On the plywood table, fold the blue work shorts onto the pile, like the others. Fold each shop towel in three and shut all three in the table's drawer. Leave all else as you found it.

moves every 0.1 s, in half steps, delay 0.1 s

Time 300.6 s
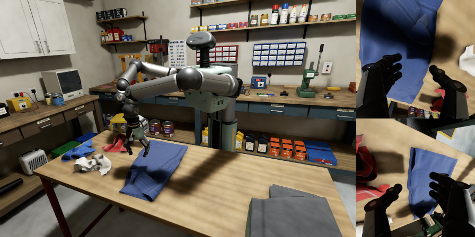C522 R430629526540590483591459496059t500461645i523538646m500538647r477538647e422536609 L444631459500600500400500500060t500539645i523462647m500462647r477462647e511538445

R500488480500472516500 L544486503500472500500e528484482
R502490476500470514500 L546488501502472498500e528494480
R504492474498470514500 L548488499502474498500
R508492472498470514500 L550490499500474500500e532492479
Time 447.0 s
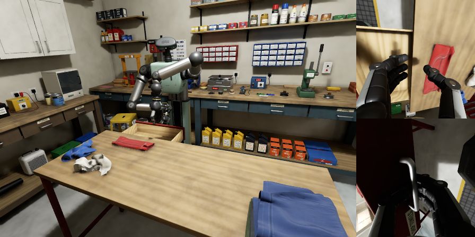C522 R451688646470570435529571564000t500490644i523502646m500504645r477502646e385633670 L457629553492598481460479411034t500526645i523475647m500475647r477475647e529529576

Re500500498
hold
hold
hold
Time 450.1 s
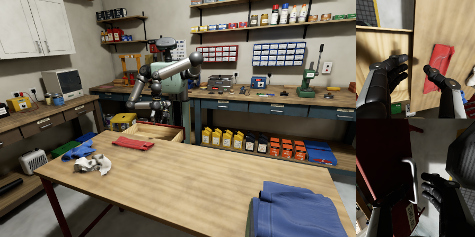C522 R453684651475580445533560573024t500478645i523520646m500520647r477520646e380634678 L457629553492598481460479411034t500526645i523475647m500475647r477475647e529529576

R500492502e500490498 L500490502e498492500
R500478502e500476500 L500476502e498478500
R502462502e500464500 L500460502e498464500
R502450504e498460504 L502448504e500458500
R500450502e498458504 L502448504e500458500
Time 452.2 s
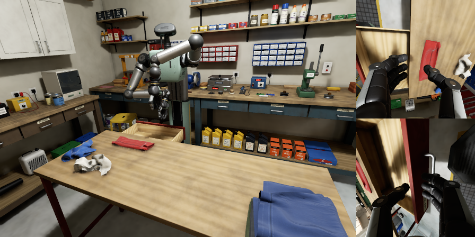C522 R452657650475581446534559573028t500476645i523522646m500522647r477522646e380607679 L457603553492598481460479411036t500528645i523474647m500474647r477474647e529503576

R473484462508500496500t500490500i500510500m500510500r500510500 L500514504504500498500
R467482453510500496500 L500516504504500498500
R465480447510498494500 L500520506504500498500m500499500r500499500
R463478443510498494500r500501500 L502522506504500498500
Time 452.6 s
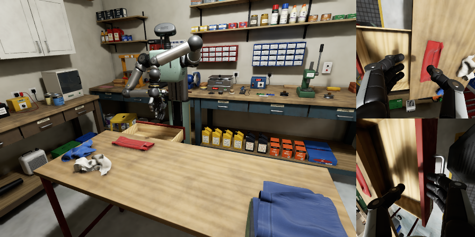C522 R446654641477585452535553577048t500467645i523532646m500532647r477532646e374605685 L457607554493598484460482410049t500534645i523467647m500467647r477467647e528505575

R463476443510500494500 L502522506504500498500
R463478443512500496500 L500524506504500500500
R463480443510498496500 L500526504504500500500
R463480443510498496500 L500528502504500498500
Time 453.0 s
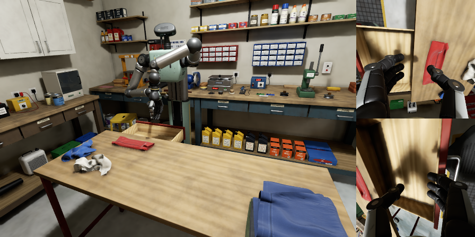C522 R438650628482590461537543582050t500466645i523533646m500533647r477533646e376609702 L457613555494599487459485410050t500534645i523467647m500467647r477467647e527508574

R463480443512500496500 L500532504504500498500
R461480445512500494500 L500534504504500498500
R463480445512500494500 L500536504506500498500
R463482445512500496500 L500538502506500498500
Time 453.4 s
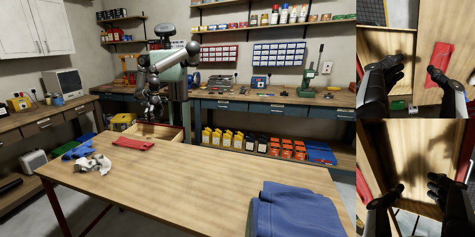C522 R430646616487594469539534586050t500466645i523533646m500533647r477533646e395618710 L457620555496599490459489409050t500534645i523467647m500467647r477467647e524512572

R463484443512500496500 L500540502504500498500e482522496
R463486441512500496500 L500540504504500498500e482524496
R463490443514500494500 L500540506506500498500e482526496
R463494443516500494500 L498540504506500498500
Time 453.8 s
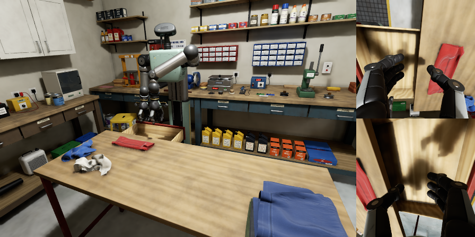C522 R422643603490597478540524589050t500466645i523533646m500533647r477533646e411622700 L457629555498600494459494409050t500534645i523467647m500467647r477467647e521517571

R463500443518500492500 L498540504506500496500
R463504443520502492500 L498540504508500496500
R463506443520502492500 L498540506508500498500
R465504447518500494500 L500534506508500498500
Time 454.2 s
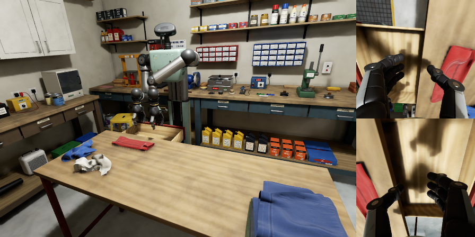C522 R414644590497600493541508591050t500466645i523533646m500533647r477533646e419619682 L456638556500600500459500409050t500534645i523467647m500467647r477467647e516524571

R471504456514500494500 L500530506506500498500
R477502468510500494500 L500522506504500498500
R486502478508500496500 L500514504502500498500
R494500490
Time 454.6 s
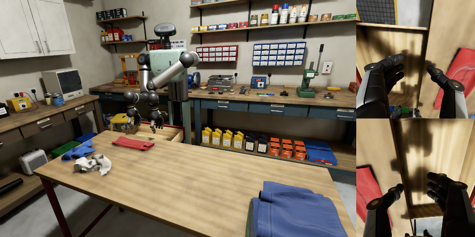C522 R408645581502600504541496591050t500466645i523533646m500533647r477533646e419613667 L456644556502600504459505409050t500534645i523467647m500467647r477467647e514529571

R498498500
L500498504
hold
hold
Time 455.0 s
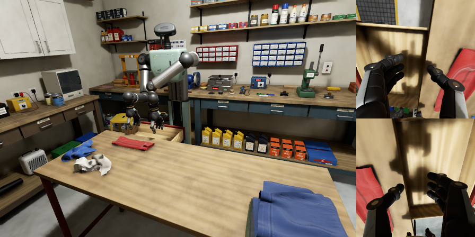C522 R407645581502600505541495591050t500466645i523533646m500533647r477533646e418612665 L457645557502600504459505409050t500534645i523467647m500467647r477467647e513529571

hold
L498498500
hold
R500498502
hold
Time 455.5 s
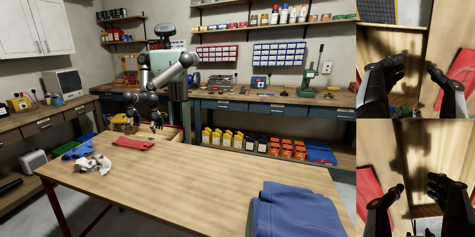C522 R407645581502600505541495591050t500466645i523533646m500533647r477533646e418612665 L456645556502600504459505409050t500534645i523467647m500467647r477467647e513530571

hold
B503500500
B512500500
B524499501
B535499501
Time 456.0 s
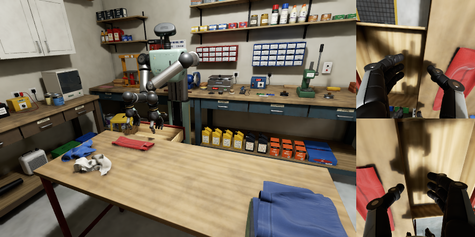C522 R406644579502600504541495591050t500466645i523533646m500533647r477533646e417612663 L455644554502600504459504409050t500534645i523467647m500467647r477467647e512530569

B541499501
B543499500
B541499501
B533499501
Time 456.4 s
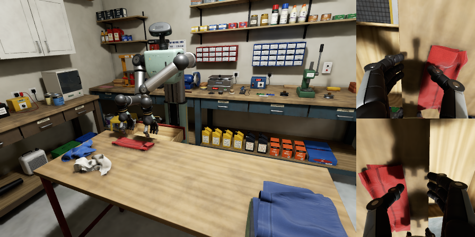C522 R398646561502600505541495591050t500466645i523533646m500533647r477533646e410612647 L447646537502600505459505409050t500534645i523467647m500467647r477467647e504530554

B523499501
L504494508500500500500 B511500500
L502496508
hold
